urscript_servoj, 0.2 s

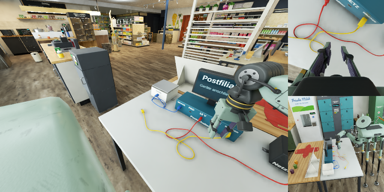R joints 61 112 -67 117 -60 99 -146, 600 30 122, 0 -1 -100, 49 -87 1, 31. Torso joints 578. Base. Camera 217 63 475, 57 59 -58, 72 -69 0
servoj([1.0588, 1.9612, -1.1690, 2.0451, -1.0404, 1.7279, -2.5458])
rq_move(190)
set_torso([0.578])
set_base([0.000, 0.000, 0.0000])

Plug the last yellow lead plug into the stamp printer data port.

servoj([0.8902, 1.9656, -1.1894, 2.0540, -1.0416, 1.6930, -2.4894])
rq_move(183)
set_torso([0.579])
set_base([0.000, 0.000, 0.0002])
